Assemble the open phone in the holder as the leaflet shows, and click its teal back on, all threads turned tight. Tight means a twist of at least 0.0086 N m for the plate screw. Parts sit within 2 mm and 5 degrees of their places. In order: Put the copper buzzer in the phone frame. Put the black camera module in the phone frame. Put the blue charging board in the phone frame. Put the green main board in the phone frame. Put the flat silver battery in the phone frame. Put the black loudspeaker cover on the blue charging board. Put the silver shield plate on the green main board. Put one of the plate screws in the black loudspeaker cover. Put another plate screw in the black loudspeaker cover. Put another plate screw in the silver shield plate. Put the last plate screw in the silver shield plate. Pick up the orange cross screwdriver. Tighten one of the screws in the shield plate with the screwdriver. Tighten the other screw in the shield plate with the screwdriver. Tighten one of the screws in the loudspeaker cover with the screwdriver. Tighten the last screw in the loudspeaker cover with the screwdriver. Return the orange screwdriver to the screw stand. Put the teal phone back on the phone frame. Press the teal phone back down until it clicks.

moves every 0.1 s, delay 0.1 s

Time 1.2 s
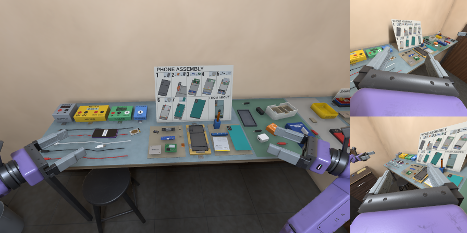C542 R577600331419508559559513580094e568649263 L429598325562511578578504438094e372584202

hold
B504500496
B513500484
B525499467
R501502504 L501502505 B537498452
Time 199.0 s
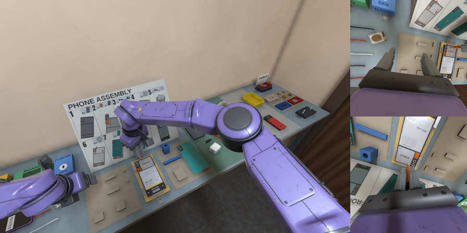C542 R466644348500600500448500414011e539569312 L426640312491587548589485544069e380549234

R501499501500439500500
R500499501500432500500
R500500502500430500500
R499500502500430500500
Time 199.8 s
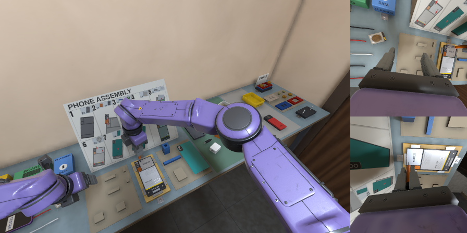C542 R466644348500600500574500433011e539569312 L426640311491587548589485544069e380549234

R499500500500429500500
R499500500500429500500
R498500500500429500500
R498500500500429500500
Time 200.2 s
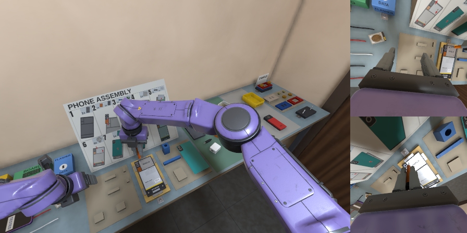C542 R465644348500600500600500508011e538569311 L426640311491587548589485544069e380549234

R499500499500429500500
R499500498500429500500
R499499498500429500500
R499499498500429500500
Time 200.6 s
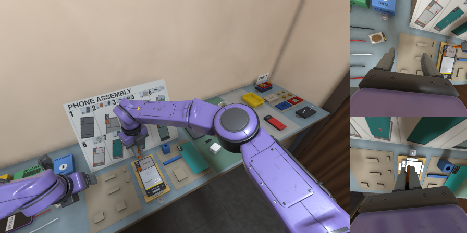C542 R465644348500600500563500578011e537569311 L426640311491587548589485544069e380549234

R500500498500429500500
R500500498500429500500
R501500499500429500500
R501500499500429500500
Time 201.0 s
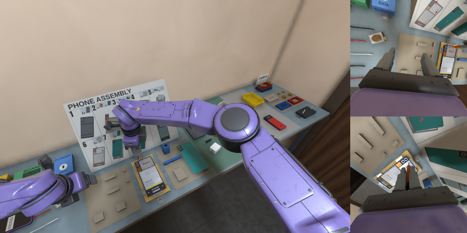C542 R465644348500600500487500599011e538569311 L426640312491587548589485544069e380549234

R501500499499429500500
R501500499499429500500
R502500499500429500500
R502500499500429500500
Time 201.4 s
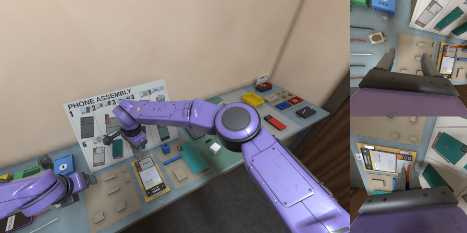C542 R465644347500600500419500559011e538569311 L426640312491587548589485544069e380549234

R502500500500429500500
R502500500500433500500
R501502500500452500500
R501503500500477500500
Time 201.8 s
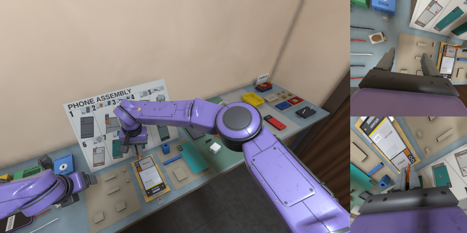C542 R465644347500600500402500482011e539569312 L425640312491587548589485544069e380549234

R500503500500512499500e496498498
R499503500500541500500
R499502500500560500500
R498502500500569500500
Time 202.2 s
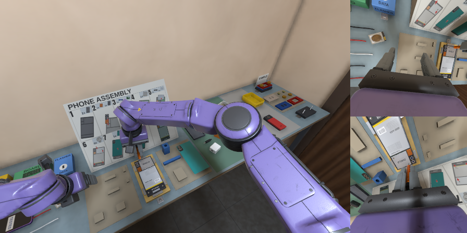C542 R465644347500600500402500479011e538568312 L425640312491587548589485544069e380549234

R498502500500571500500
R499502501500572500500
R499502501500572500500
R499502501500572500500
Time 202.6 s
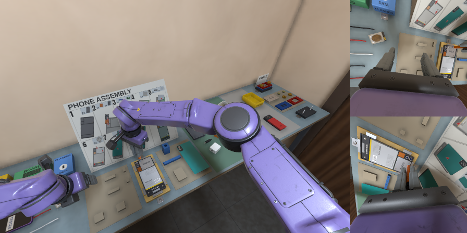C542 R465644347500600500416500554011e537569311 L425640312491587548589485544069e380549234

R499502501500572500500
R500502501500572500500
R500502502500572500500
R500502502500572500500
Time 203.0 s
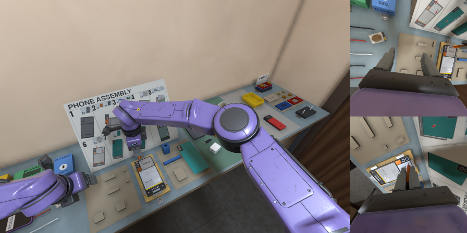C542 R465644348500600500481500598011e537569311 L425640312491587548589485544069e380549234

R501502502500572500500
R501502501500572500500
R501502501500572500500
R501502501500572499500e500498498
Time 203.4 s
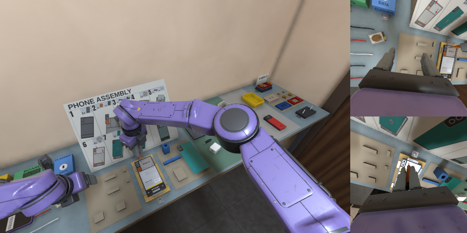C542 R465644349500600500558500581011e538570312 L426640312491587548589485544069e380549234

R501502501500572499500
R502502500500572499500
R502502500500572500500
R502502499500572500500
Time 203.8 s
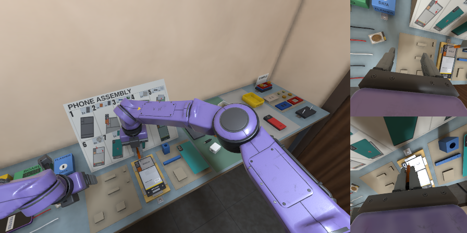C542 R465644349500600500600500504011e538569312 L426640312491587548589485544069e380549234

R502502499500572500500
R501502499500572500500
R501502499500572500500
R501502499500572500500
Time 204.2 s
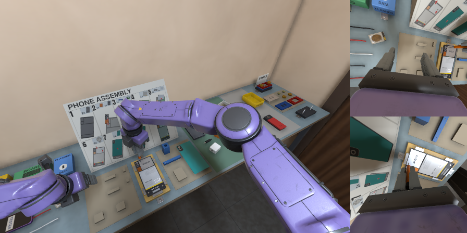C542 R466644349500600500578500438011e538569312 L425640312491587548589485544069e380549234

R501502499500572500500
R500502498499573500500
R500502498499573500500
R500502498500569500500
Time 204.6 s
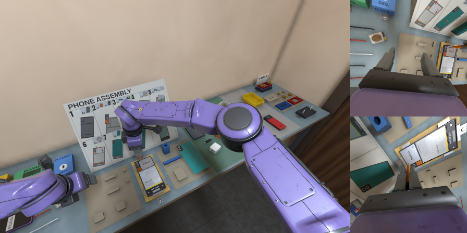C542 R466644348500600500509500400011e539569312 L425640312491587548589485544069e380549234

R500502499500550500500
hold
R500502500
hold
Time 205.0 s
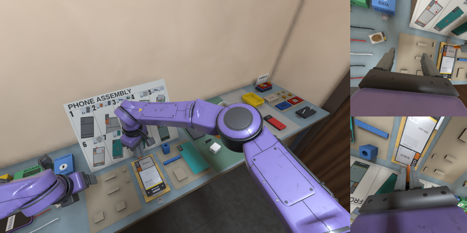C542 R466644348500600500450500413011e539570312 L426640312491587548589485544069e380549234

hold
hold
R500502500500495500500
R500501500500491500500
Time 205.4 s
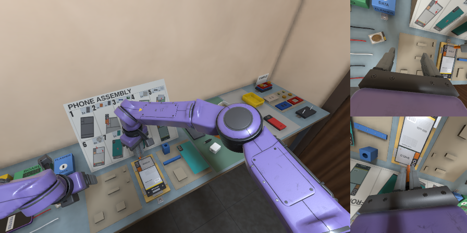C542 R466644348500600500448500415011e539570312 L425640312491587548589485544069e380549234

R501496498500491500500
R501491496500494500500e502489499
R503489491500493500500e506487500
R505491487500488500500
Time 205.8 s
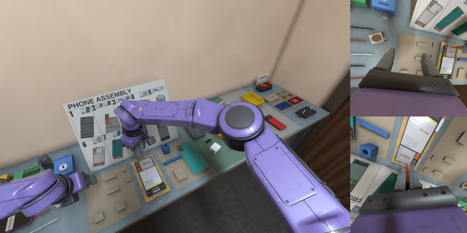C542 R466643347500600500456500410011e540569312 L426640311491587548589485544069e380549234

R506495484499477500500
R506497485499466500500
R505499485499457500500
R505499486500452500500
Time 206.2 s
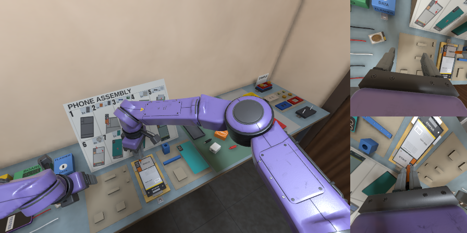C542 R468641342500600500482500402011e543565312 L425639312491587548589485544069e380549234

R504499486500450500500
R504499487500449500500
R504500488500449500500
R504500489500449500500
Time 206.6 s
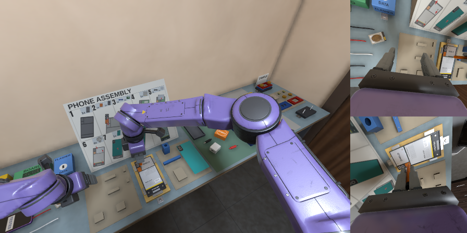C542 R469641338500600500539500408011e546563313 L426640312491587548589485544069e380549234

R504500489500449500500
R504499489500449500500
R504499489500449500500
R504499489500449500500
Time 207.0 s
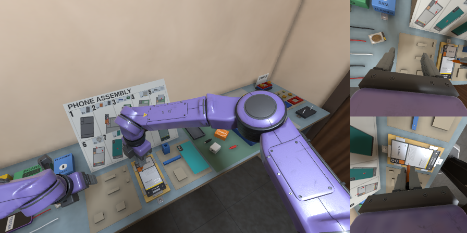C542 R471641334500600500583500444011e548562313 L426640312491587548589485544069e380549234

R504500490500449500500
R504500490500449500500
R504500490500449500500
R504499489500449500500
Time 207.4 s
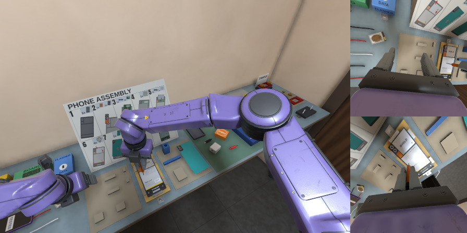C542 R472641331500600500600500500011e550561313 L426640311491587548589485544069e380549234

R504499489500448500500
R504499489500448500500
R504500488500448500500
R504500488500449500500
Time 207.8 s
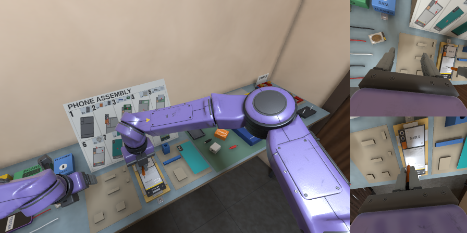C542 R473641327500600500583500556011e552560313 L426640312491587548589485544069e380549234

R505499487500449500500
R505499487500450500500
R505499486500453500500
R505500485500459500500
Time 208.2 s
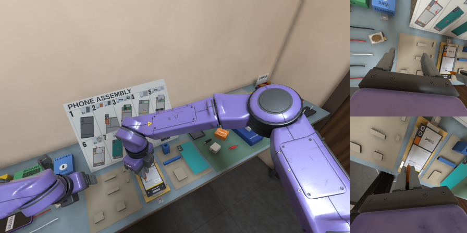C542 R475640323500600500539500592011e554558313 L426640312491587548589485544069e380549234

R506500484500470500500
R507501483499481500500e505492498
R506503484e503495499
R505506486e502498500
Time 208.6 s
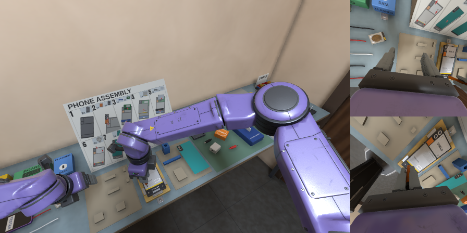C542 R477641318500600500506500600011e555557313 L426640311491587548589485544069e380549234

R503505491500499500500e502502501
Re501500500
hold
hold
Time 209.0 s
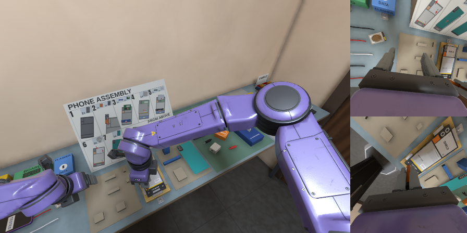C542 R478642315500600500504500600011e556556313 L426640311491587548589485544069e380549234

hold
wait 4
R500505499
R500508499500503500500
R501508500500521500500
